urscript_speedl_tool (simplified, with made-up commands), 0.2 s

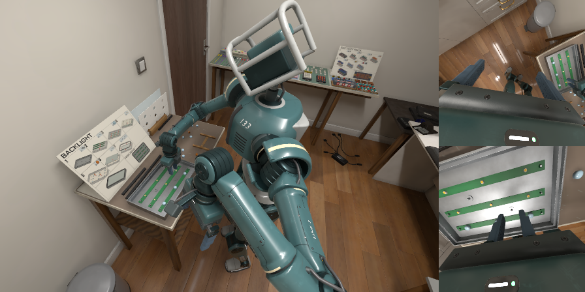R -194 807 654, -1 100 0, 38 0 93, 30. L -37 499 229, -20 97 -12, -50 0 86, 110. Base. Camera 884, 4 69 72, 100 -5 0

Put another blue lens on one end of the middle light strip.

right: speedl(in_tool([0.067, 0.280, 0.002, 0.00, 0.00, 0.00]), a=5)
right: rq_move(184)
left: speedl(in_tool([0.000, 0.000, 0.000, 0.00, 0.00, 0.00]), a=5)
left: rq_move(0)
set_base([0.000, 0.000, 0.00])
